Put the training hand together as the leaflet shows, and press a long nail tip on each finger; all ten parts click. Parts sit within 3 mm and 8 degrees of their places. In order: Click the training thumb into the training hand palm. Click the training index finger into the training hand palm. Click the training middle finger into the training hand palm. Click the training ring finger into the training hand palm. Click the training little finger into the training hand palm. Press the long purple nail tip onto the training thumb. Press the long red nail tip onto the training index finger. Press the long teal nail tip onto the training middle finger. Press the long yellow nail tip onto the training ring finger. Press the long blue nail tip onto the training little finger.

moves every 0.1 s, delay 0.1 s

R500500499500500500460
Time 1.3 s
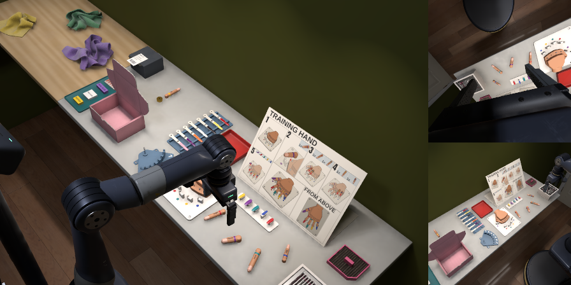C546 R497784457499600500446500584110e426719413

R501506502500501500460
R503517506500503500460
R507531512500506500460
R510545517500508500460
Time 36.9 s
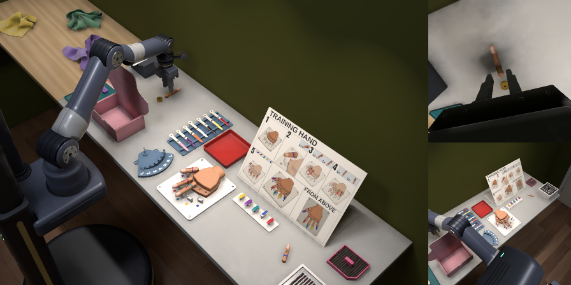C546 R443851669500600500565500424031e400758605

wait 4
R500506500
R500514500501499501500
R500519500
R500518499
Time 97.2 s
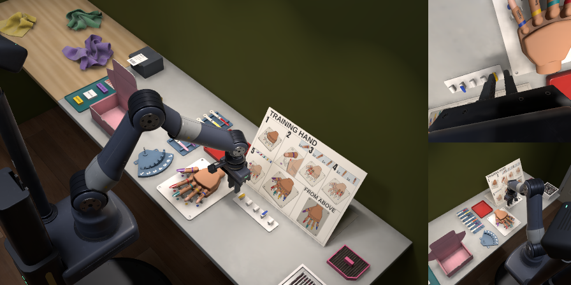C546 R513847525499600500436500577021e447736508

R513513500
R504509500
hold
R499501500500500500500
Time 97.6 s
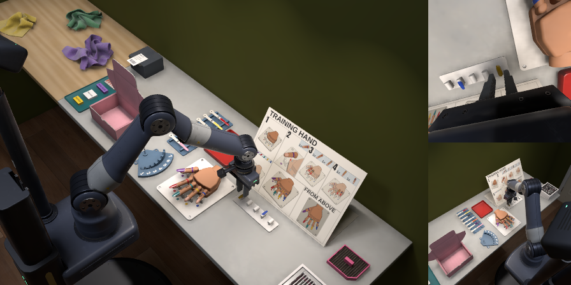C546 R518852525500600500435500576021e454742509

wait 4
R499499499
R498499499
hold
hold
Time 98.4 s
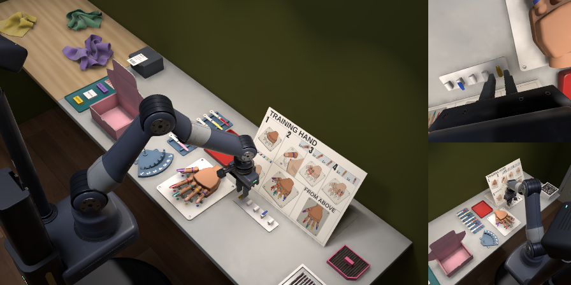C546 R518852525500600500435500576021e454742509

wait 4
R500504500
R500509500500499499500
R500510499
R499507499
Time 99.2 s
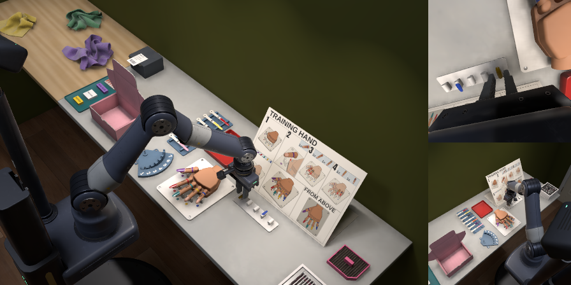C546 R518855525500600500435500576021e454742509

R499505499
hold
R500500500
R500499500500500500494
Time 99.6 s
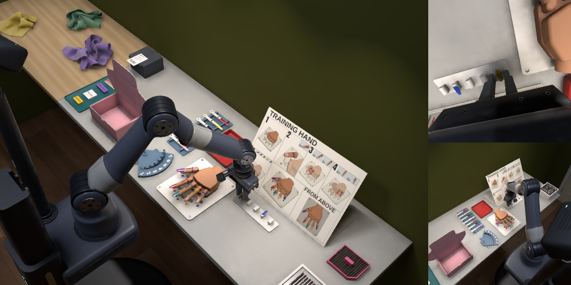C546 R518857525500600500434500576021e455743509

hold
hold
R499500500500500500495
hold
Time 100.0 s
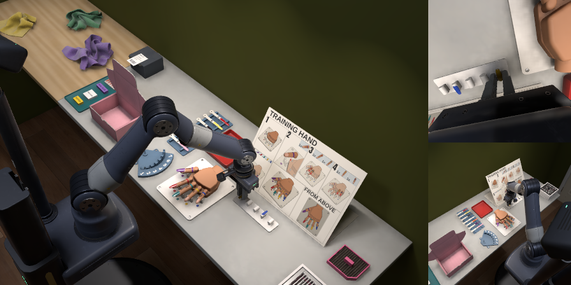C546 R518857525500600500434500576012e456744510

R499500500500500500496
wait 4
R499490499500500500507
R497480499
R484471498501499500500
R468474496502498501500
